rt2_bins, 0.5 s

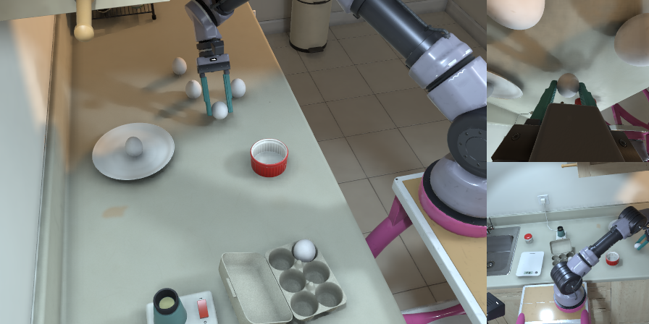R 633 -554 42, 0 57 -82, -100 0 0, 43. Camera 786 404 847, -15 -68 -72, -97 23 -1

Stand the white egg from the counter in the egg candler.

0 142 169 187 97 126 130 125
